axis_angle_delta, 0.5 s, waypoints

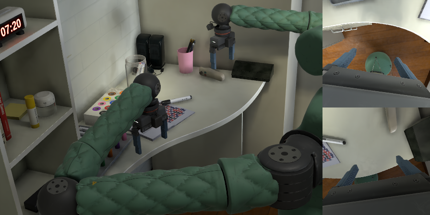R 787 -414 897, 0 0 -100, 0 -100 0, 110. L 613 186 866, 0 0 -100, 0 -100 0, 110. Base. Camera -424 1110 1768, 64 -60 -49, -71 -70 -7

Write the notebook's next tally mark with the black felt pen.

right position: 0.1 0.0 -0.1; rotation: 0.57 0.82 0.01 0.2
left position: 0.1 0.0 -0.1; rotation: 0.60 0.80 -0.01 0.2
base: -1.1 -0.3 3.0
